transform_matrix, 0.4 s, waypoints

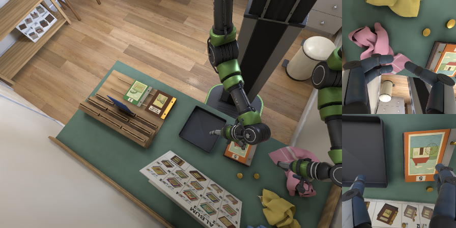R 426 -18 87, 0 0 -100, 5 100 0, 126, tips 0 -82 141, 12 82 142, -12 82 142. L 480 260 121, 0 0 -100, -8 -100 0, 21, tips 0 19 129, 12 -19 131, -12 -19 130. Base. Camera 677 -95 1011, -29 -23 -93, -36 92 -12
right matrix: -0.999 0.049 -0.002 0.426 0.049 0.999 -0.005 -0.018 0.002 -0.005 -1.000 0.087; gripper: 0.126; thumb: 0.000 -0.082 0.141; index: 0.012 0.082 0.142; middle: -0.012 0.082 0.142
left matrix: 0.997 -0.082 0.000 0.480 -0.082 -0.997 -0.001 0.260 0.000 0.001 -1.000 0.121; gripper: 0.021; thumb: 0.000 0.019 0.129; index: 0.012 -0.019 0.131; middle: -0.012 -0.019 0.130
base: 0.000 0.000 0.000

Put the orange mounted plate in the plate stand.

right matrix: -0.997 0.078 0.001 0.424 0.078 0.997 0.001 0.062 -0.001 0.001 -1.000 0.076; index: 0.012 0.082 0.143
left matrix: 0.997 -0.079 0.000 0.480 -0.079 -0.997 -0.004 0.260 0.000 0.004 -1.000 0.121; thumb: 0.000 0.019 0.130; index: 0.012 -0.018 0.131; middle: -0.012 -0.018 0.130
base: 0.000 -0.001 0.000
